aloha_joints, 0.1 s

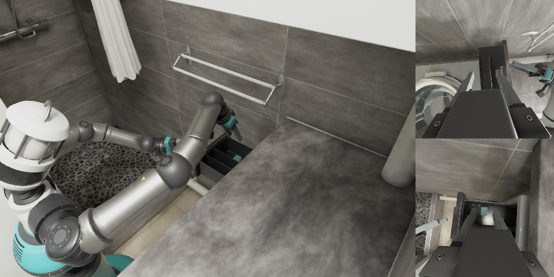R joints 110 24 -105 50 -83 73 -155, 637 -185 879, 44 -1 -90, 1 -100 2, 38. L joints 79 29 -116 66 -123 -38 -60, 590 -21 750, 50 -87 -1, 0 -1 100, 52. Torso joints 15. Camera -1 -696 1579, 53 54 -65, 67 -74 -7
[1.378, 0.500, -2.022, 1.152, -2.146, -0.662, -1.046, 0.65, 1.919, 0.412, -1.841, 0.872, -1.454, 1.271, -2.700, 0.47, 0.015]

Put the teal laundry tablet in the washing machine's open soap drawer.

[1.378, 0.500, -2.022, 1.152, -2.146, -0.661, -1.046, 0.65, 1.973, 0.371, -1.819, 0.804, -1.435, 1.348, -2.724, 0.47, 0.015]
